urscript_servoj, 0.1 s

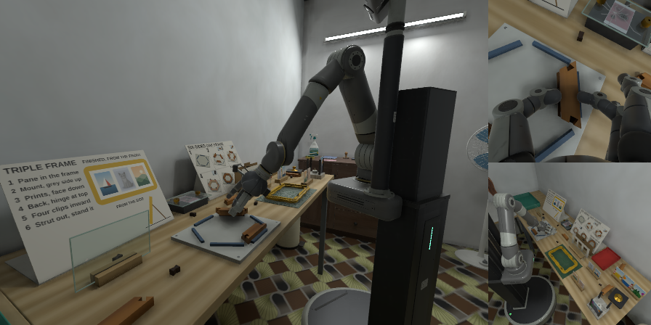R joints -86 24 -8 125 83 -17 34, 259 549 47, 40 47 -78, 82 -57 8, 26, tips 0 -26 158, 30 95 176, 0 23 160, -30 94 176. Torso joints 655. Base. Camera -488 917 361, 86 -48 -16, -49 -87 0
servoj([-1.4932, 0.4126, -0.1438, 2.1883, 1.4404, -0.2999, 0.5933])
rq_move(212)
set_thumb([0.000, -0.026, 0.158])
set_index([0.030, 0.095, 0.176])
set_middle([0.000, 0.023, 0.160])
set_ring([-0.030, 0.094, 0.176])
set_torso([0.655])
set_base([0.000, 0.000, 0.0000])

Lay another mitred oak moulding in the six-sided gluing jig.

servoj([-1.4899, 0.4241, -0.1363, 2.1884, 1.4161, -0.3106, 0.6343])
rq_move(237)
set_thumb([0.000, -0.022, 0.156])
set_index([0.030, 0.095, 0.177])
set_middle([0.000, 0.016, 0.157])
set_ring([-0.030, 0.095, 0.176])
